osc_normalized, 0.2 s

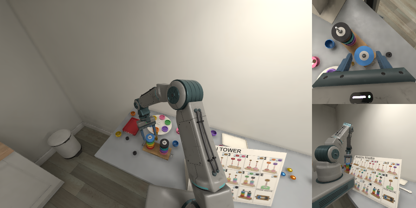R 433 261 138, -38 -27 -89, -58 82 0, 68. Base. Camera 8 162 780, 75 10 -65, 13 -99 0

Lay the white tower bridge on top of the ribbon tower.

[-0.009, -0.059, 0.124, 0.000, 0.000, 0.000, -0.24, 0.000, 0.000, 0.000]
